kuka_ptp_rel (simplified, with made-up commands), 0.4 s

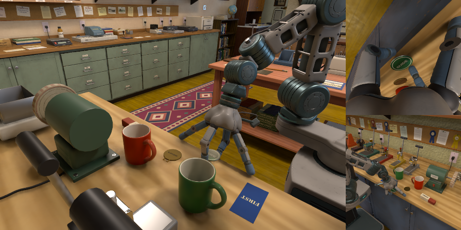R joints 10 -60 -6 141 -16 25 -30, 358 272 862, 0 40 -92, 0 92 40, 53, tips 0 -38 157, 122 0 140, 0 34 157, -122 0 140. Torso joints 501. Camera 84 744 1269, 60 -66 -45, -73 -68 2

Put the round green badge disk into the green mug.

PTP_REL {A1 3.58, A2 -0.95, A3 0.76, A4 1.62, A5 -3.01, A6 -4.77, A7 -1.83}
GRIP(53.0)
SET_thumb({thumb_x 0.0, thumb_y 1.3, thumb_z 0.9})
SET_index({index_x 1.6, index_y 0.0, index_z -0.9})
SET_middle({middle_x 0.0, middle_y 3.2, middle_z 1.3})
SET_ring({ring_x -1.7, ring_y 0.0, ring_z -0.9})
